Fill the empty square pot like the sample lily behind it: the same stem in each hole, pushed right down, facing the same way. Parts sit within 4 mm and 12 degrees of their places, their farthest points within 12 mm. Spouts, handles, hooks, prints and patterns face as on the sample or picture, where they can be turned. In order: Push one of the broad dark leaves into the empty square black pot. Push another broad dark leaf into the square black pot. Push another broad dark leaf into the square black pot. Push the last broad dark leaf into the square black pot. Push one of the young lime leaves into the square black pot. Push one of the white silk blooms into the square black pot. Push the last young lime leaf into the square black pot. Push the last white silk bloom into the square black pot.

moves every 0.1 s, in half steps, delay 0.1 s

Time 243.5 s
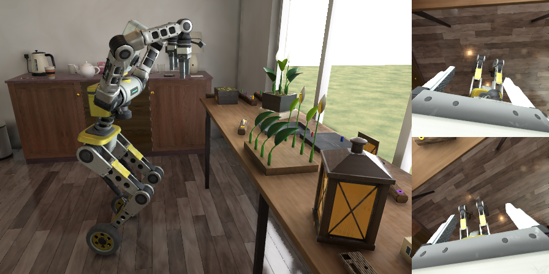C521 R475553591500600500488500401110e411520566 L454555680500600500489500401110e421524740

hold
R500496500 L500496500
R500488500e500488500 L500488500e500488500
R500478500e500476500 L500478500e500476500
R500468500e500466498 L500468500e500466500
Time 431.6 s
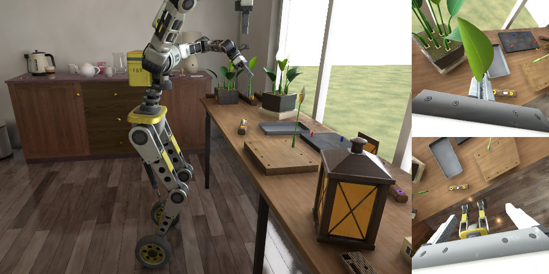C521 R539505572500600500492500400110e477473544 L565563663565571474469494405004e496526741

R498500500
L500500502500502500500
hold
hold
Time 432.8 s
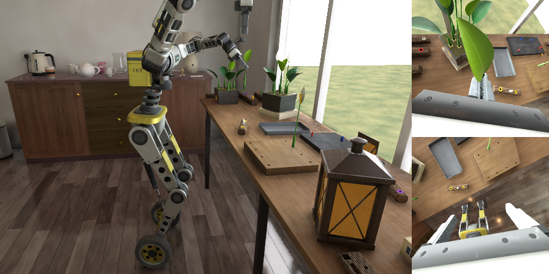C521 R539505572500600500491500400110e476473544 L559553682566572481479493402004e483527749

L449452610503480504500
L445456611501478504500
L443458611501476504500
L441462612503476504500
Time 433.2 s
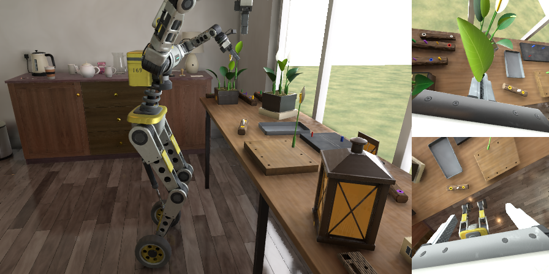C521 R539505572500600500491500400110e476473544 L548543706567574491494493400004e465532754

L441466612503476504500
L442470614502474502500e447534498
L444476617502472502500e453538499
L455490622502470500500
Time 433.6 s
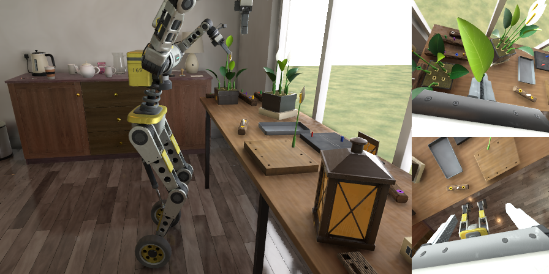C521 R539505572500600500491500400110e476473544 L535536730566575504512495401004e451538755

L468506624502468498500
L486528623501468496500
L499550619501470496500e460526490
L511570605501472494500
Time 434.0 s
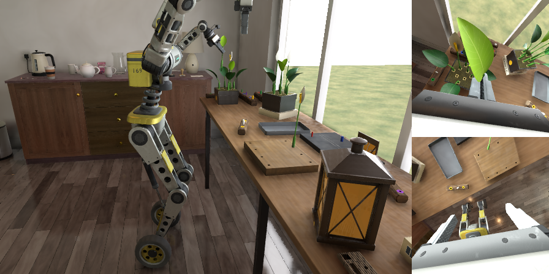C521 R539505572500600500491500400110e477474544 L530539756565574519534495406004e441544754

L517586590501476494500
L513596575501478496500
L509594561502482498500e477516491
L506582540502490498500
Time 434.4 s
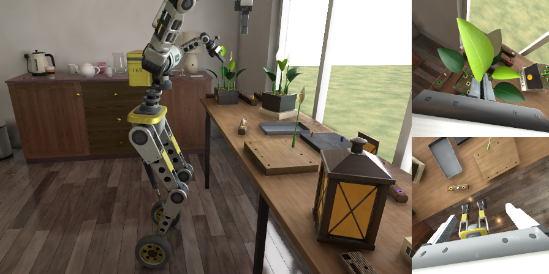C521 R539505572500600500491500400110e476473544 L532557774563572531550494413004e433548752

L503564522500494500500
L501542508500498500500
L500524502
hold
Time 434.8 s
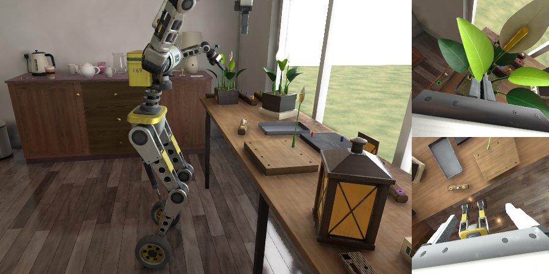C521 R539505572500600500491500400110e476474544 L533569779562571533553494415004e430550751

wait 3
L500500500
hold
hold
L500502500
L500504500500498500500
L500506500
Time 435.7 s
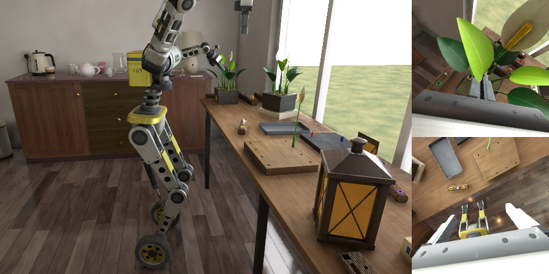C521 R539505572500600500491500400110e476474544 L533570779562571533553494415004e430550750

L500510500
L500512500
L500512500
L500510500
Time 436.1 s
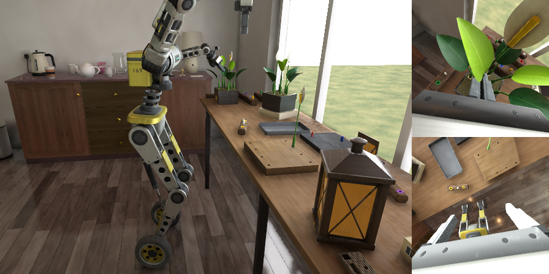C521 R539505572500600500491500400110e476474544 L533572779562571534553494416004e430550750

L500512500
L500514500
L500516500
L500518500
